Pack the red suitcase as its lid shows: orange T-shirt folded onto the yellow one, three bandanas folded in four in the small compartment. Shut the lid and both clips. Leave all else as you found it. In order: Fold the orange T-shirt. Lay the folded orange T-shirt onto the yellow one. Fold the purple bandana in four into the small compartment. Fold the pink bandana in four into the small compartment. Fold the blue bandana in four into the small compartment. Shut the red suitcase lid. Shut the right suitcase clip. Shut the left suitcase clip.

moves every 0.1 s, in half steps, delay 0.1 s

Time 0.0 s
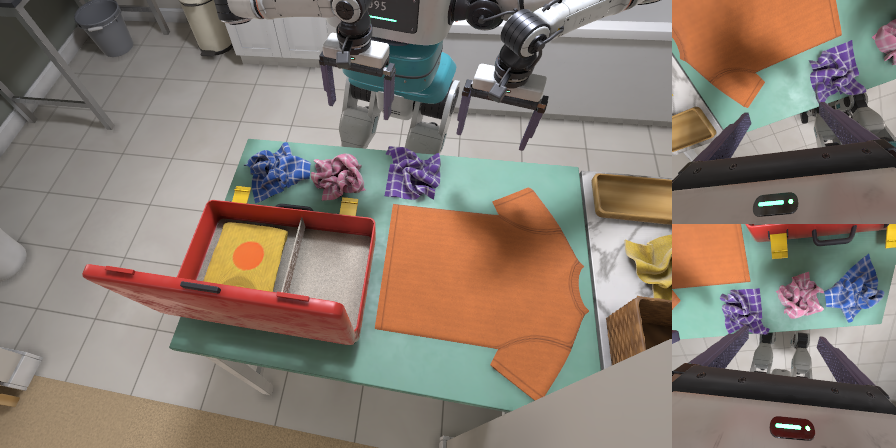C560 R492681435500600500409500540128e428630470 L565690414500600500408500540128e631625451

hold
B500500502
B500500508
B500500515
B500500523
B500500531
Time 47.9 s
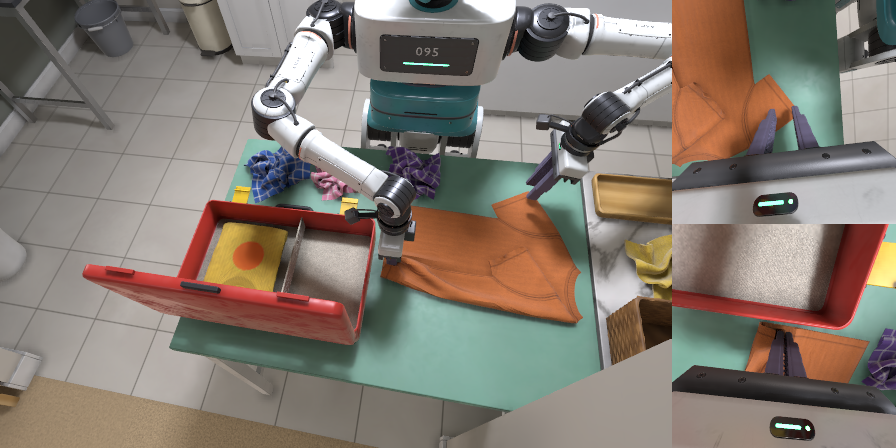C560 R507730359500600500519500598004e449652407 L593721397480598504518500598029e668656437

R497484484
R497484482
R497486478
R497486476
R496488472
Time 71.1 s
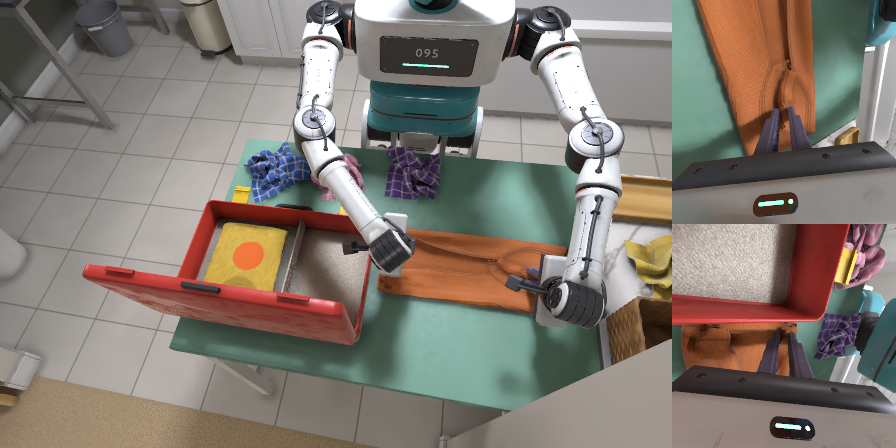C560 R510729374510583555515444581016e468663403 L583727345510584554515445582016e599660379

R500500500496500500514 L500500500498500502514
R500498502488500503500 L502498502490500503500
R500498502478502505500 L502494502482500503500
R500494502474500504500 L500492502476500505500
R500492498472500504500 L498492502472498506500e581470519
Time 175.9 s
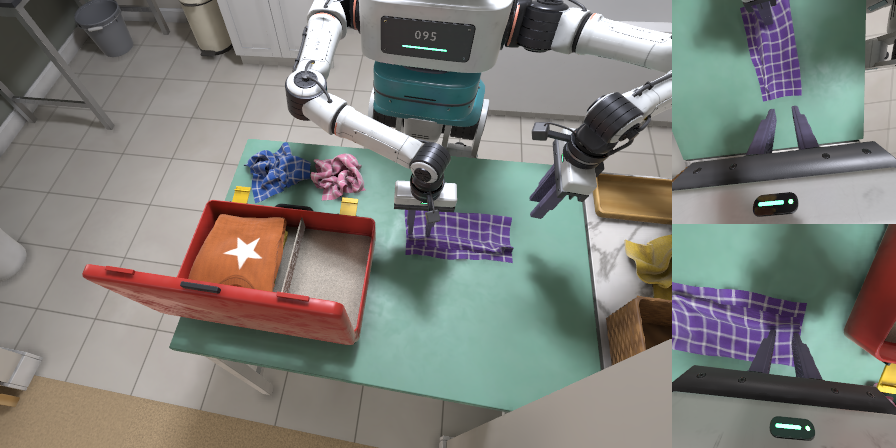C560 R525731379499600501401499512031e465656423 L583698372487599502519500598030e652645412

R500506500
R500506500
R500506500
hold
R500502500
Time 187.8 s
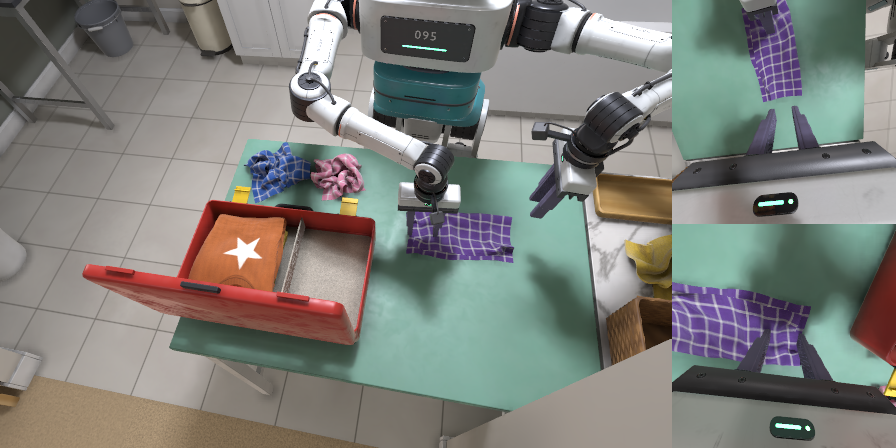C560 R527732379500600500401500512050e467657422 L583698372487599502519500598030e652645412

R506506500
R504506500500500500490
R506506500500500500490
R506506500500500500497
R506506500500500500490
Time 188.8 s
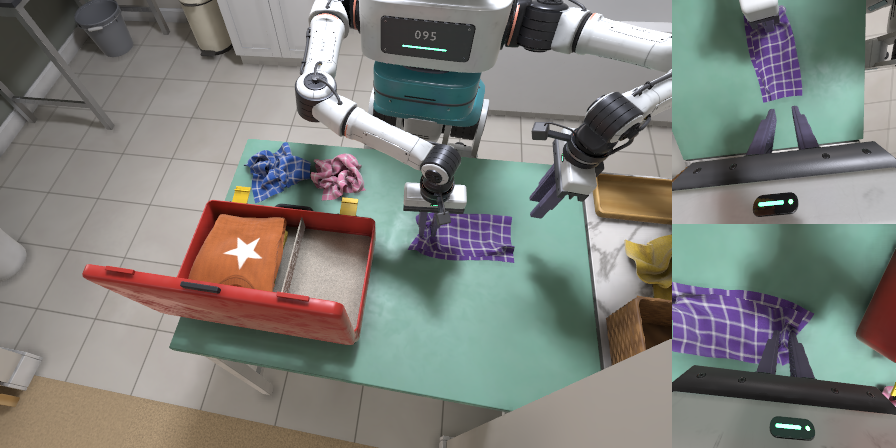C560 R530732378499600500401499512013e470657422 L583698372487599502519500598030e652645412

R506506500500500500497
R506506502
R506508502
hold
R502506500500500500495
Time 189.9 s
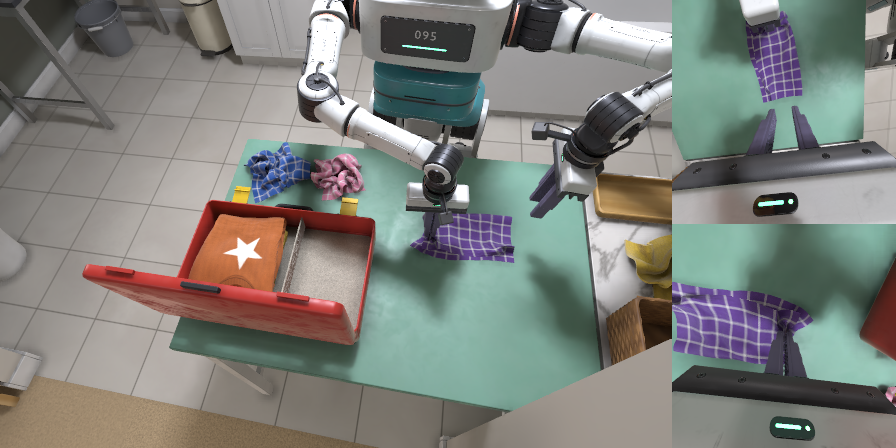C560 R531732378500600500401500512004e471657422 L583698372487599502519500598030e652645412

hold
hold
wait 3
R502492500
R504478500498500498500
R506468500498500496500
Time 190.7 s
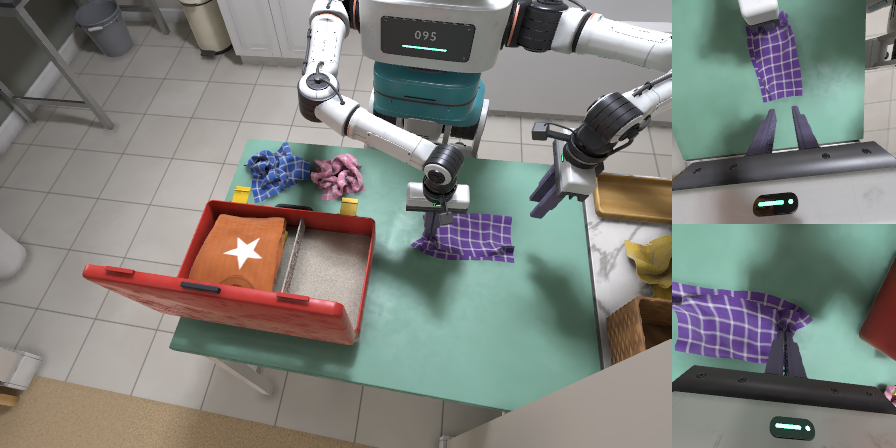C560 R532731378500600500401500512003e471657422 L583698371487599502519500598030e652645412

R506464500500498494500
R506462498500498494500
R504462498498500496500
R504460500498500496500
R506460500498500496500
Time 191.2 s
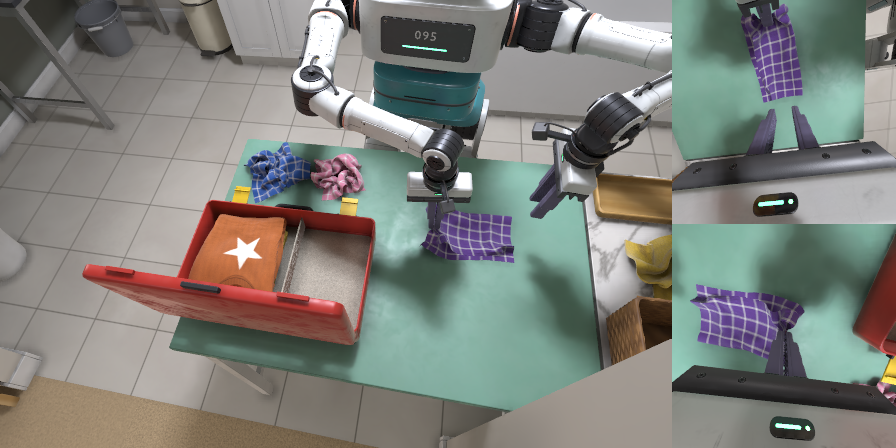C560 R533721378505600499401505512003e469653422 L583698371487599502519500598030e652645412

R504458500498500494500
R504456500498500494500
R504454500498500494500
R506454500498500494500
R504454498498500494500
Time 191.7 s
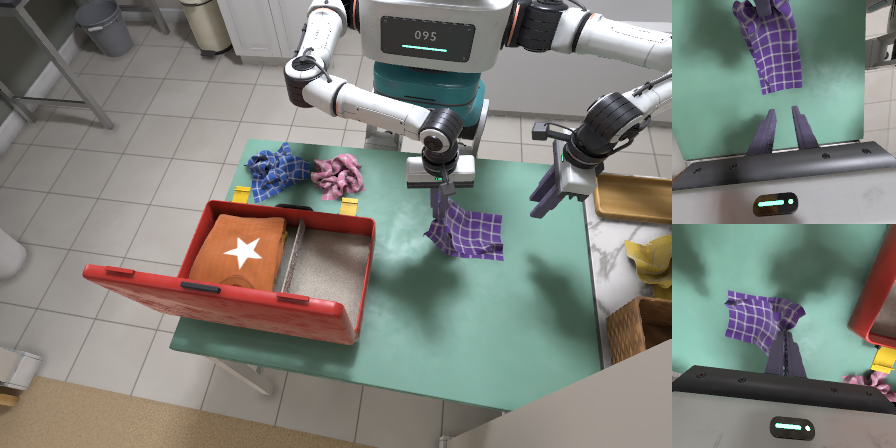C560 R534709378510599496401510511003e466648423 L583698372487599502519500598030e652645412

R504452498498500494500
R502452500498502494500
R500450500496506496500
R498446498498510498500
R496442496498512498500
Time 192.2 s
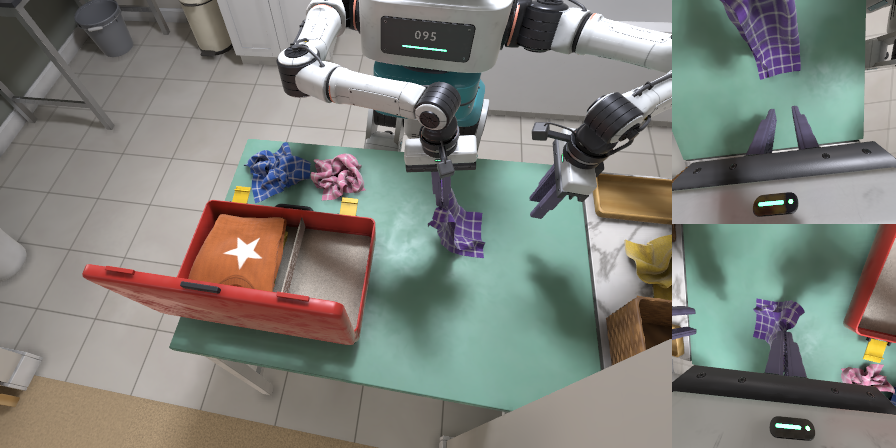C560 R535696378514599493402515514003e464642424 L583698372487599502519500598030e652645412

R494440494498514498500
R492442493498516498500
R490450495500516498500
R490458495498516498500
R490468495498518498500
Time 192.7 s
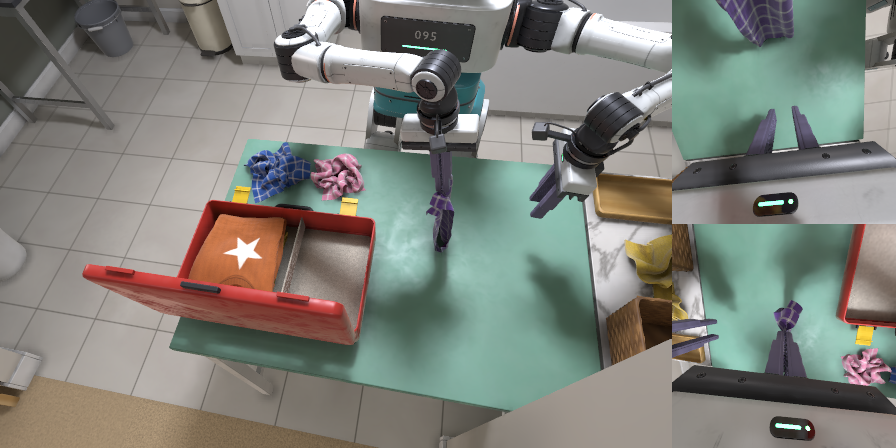C560 R533681376515598489405517528003e464634426 L583698372487599502519500598030e652645412

R492478495500518498500
R494482494502520498500
R494482494502520498500
R494484494502520498500
R492484495500520498500
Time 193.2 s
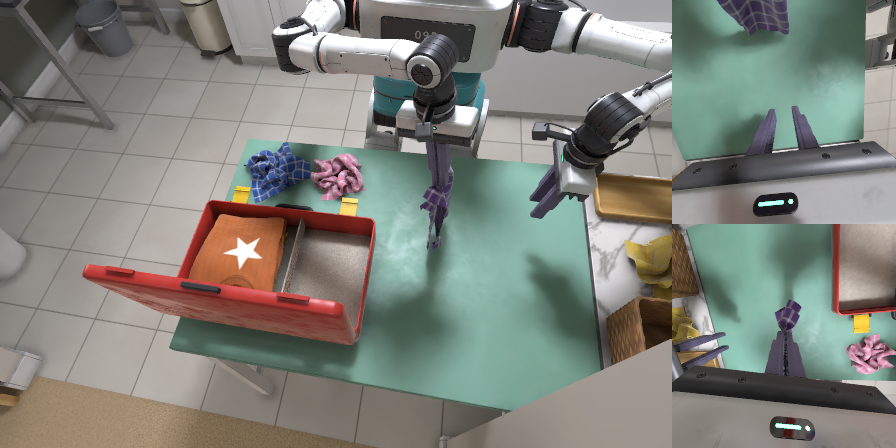C560 R531674375515598487412519544003e464630427 L583698372487599502519500598030e652645412

R492484497500520498500
R492484497502518498500
R496492496502512500500
hold
R500500500
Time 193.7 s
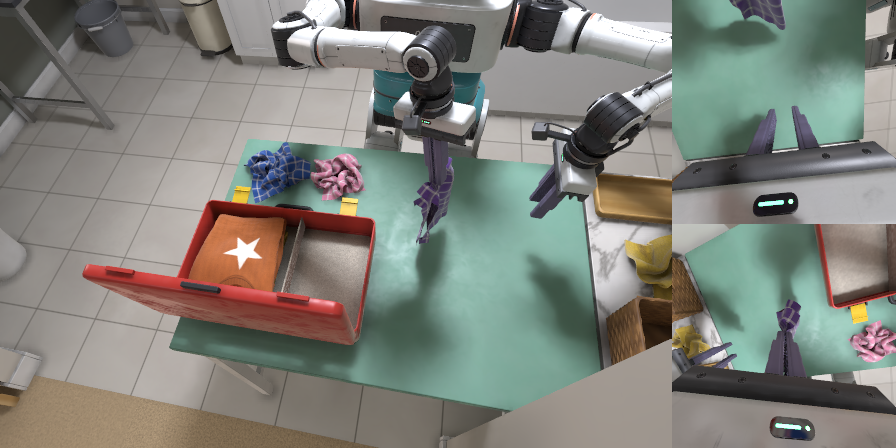C560 R529671374514598486420519557003e464628428 L583698372487599502519500598030e652645412

hold
hold
hold
hold
R496492496500510498500
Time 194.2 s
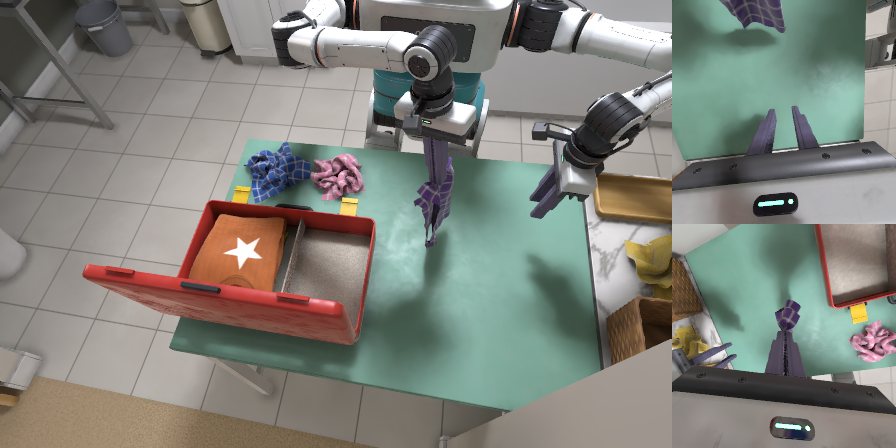C560 R529671374514598486420519557003e464628428 L583698372487599502519500598030e652645412

R494484494500518496500
R492482495500520496500
R492484495502520498500
R492486495502520498500
R494488496502520498500
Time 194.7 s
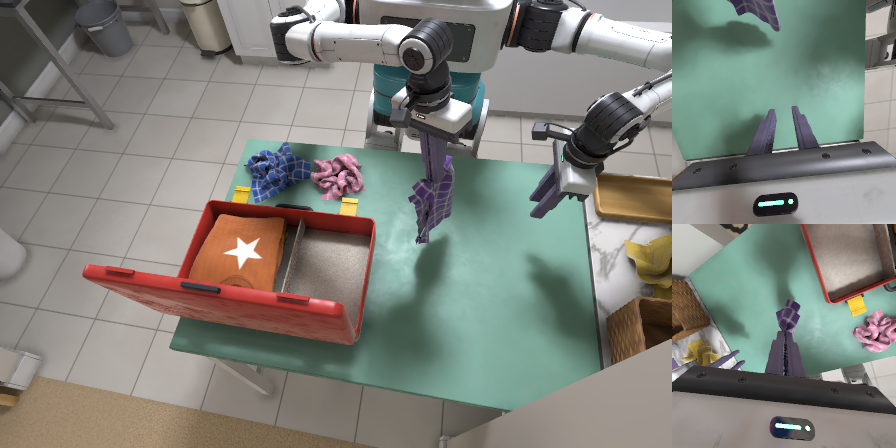C560 R527667372514598484431521569003e464626429 L583698372487599502519500598030e652645412

R492488497502522498500
R494490496502520500500
R494490496500520500500
R494490494500520498500
R492490495502520498500
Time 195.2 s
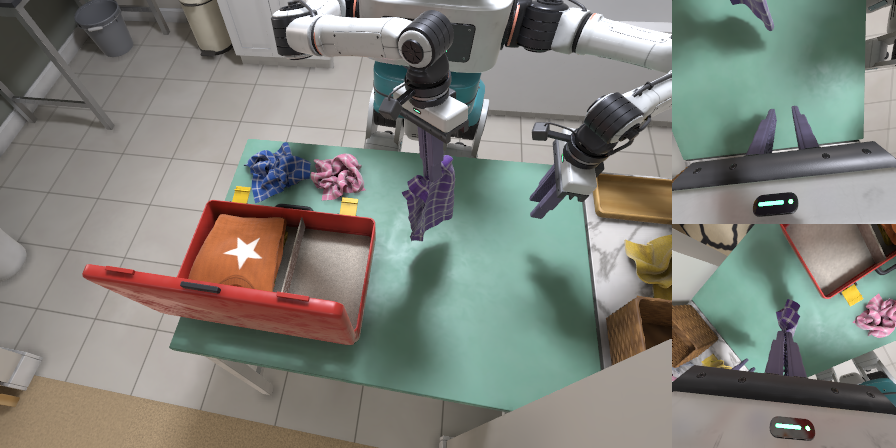C560 R525664371512598483445521581003e465624430 L583698371487599502519500598030e652645412

R492492497502520498500
R494492496500520498500
R494492496500518498500
R494492496502518498500
R494494496502518498500
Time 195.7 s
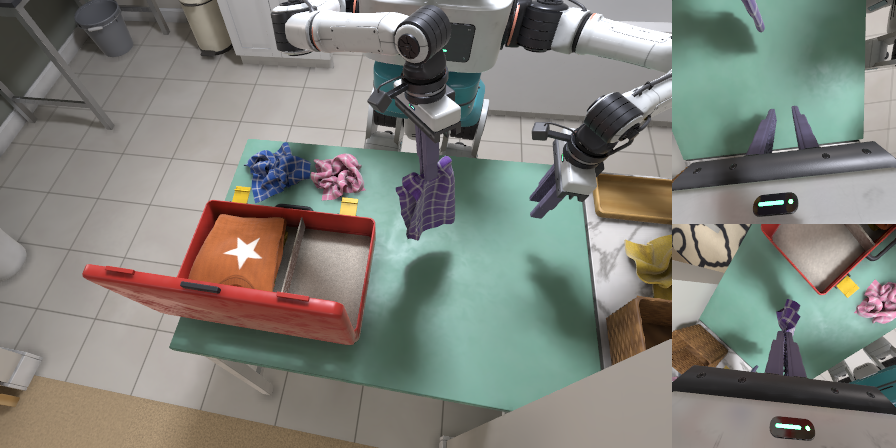C560 R523662370511598482461521590003e465622431 L583698372487599502519500598030e652645412

R494494496500518500500
R494494496500518500500
R494496496502518498500
R494496496502518498500
R494496496502518498500
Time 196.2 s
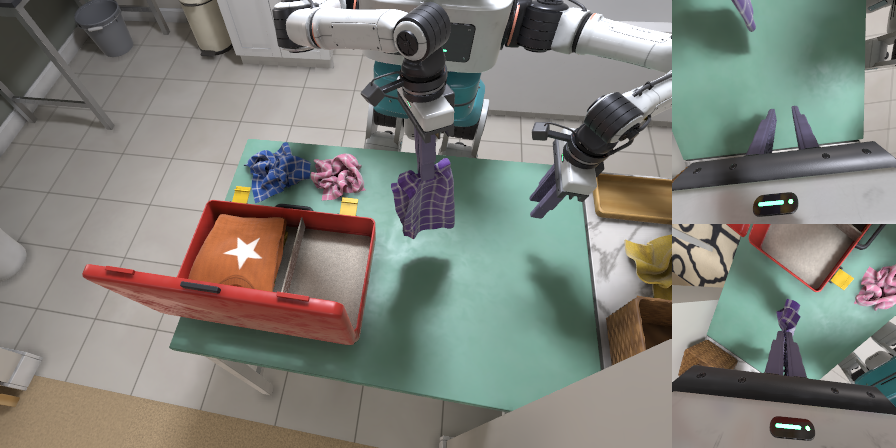C560 R521661369509598482477520595003e466621431 L583698372487599502519500598030e652645412

R494496496500516498500
R494498496500516500500
R494498496500516500500
R496498498502516498500
R496498498502516498500
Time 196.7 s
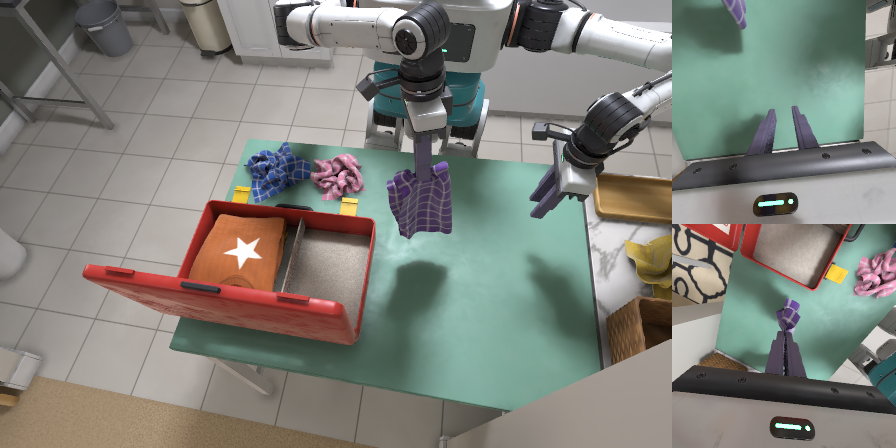C560 R520660368507598481492520598003e466620431 L583698372487599502519500598030e652645412

R496498498500514498500
R496498496500514498500
R496498496502514500500
R496500498502512500500
R496500498500512500500
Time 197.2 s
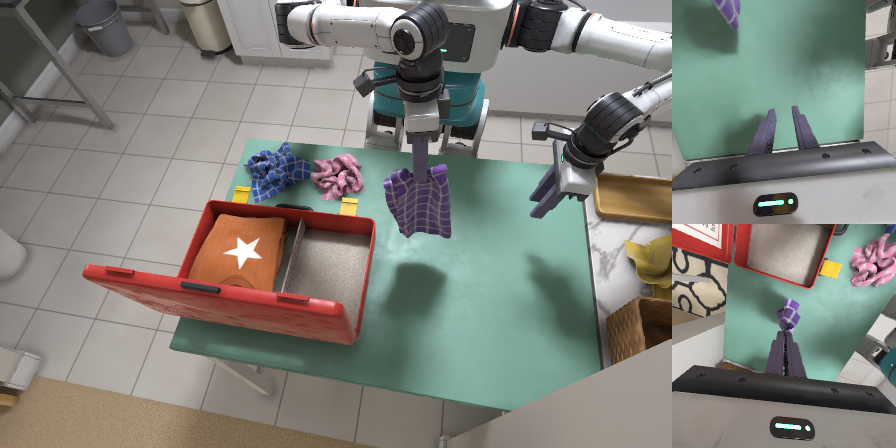C560 R519659367506598482506518598003e467620431 L583698372487599502519500598030e652645412

R496500498500512498500
R498500498
hold
hold
hold
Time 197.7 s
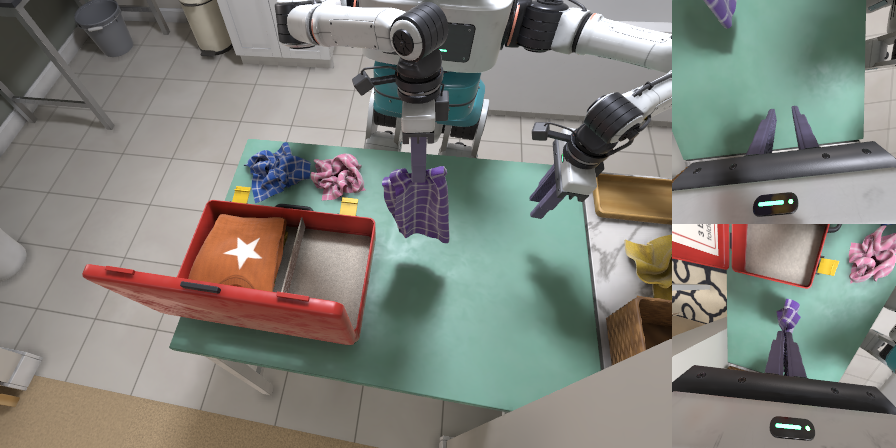C560 R518659367505598481512518598003e467620432 L583698372487599502519500598030e652645412

hold
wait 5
R490496503500502502500
R480494503
R474492504500502502500
R472492504502502502500
